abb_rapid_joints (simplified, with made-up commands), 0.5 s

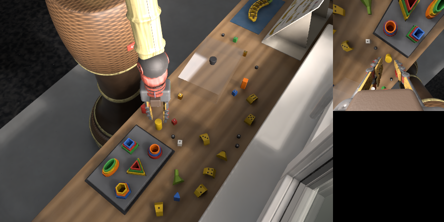R joints 15 26 46 96 0 12 28, 468 -114 856, 0 0 -100, -67 -74 0, 38. Torso joints 372. Base. Camera 859 -408 1684, -39 34 -85, 68 74 -2
MoveAbsJ [14.8,26.2,46.2,95.9,0.1,11.7,27.6], v10, fine, tool0;
g_MoveTo 38.2;
Set_torso [372.2];
Set_base [0.0,0.0,0.0];

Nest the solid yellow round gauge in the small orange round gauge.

MoveAbsJ [14.7,27.9,46.6,94.8,0.1,10.8,27.6], v30, fine, tool0;
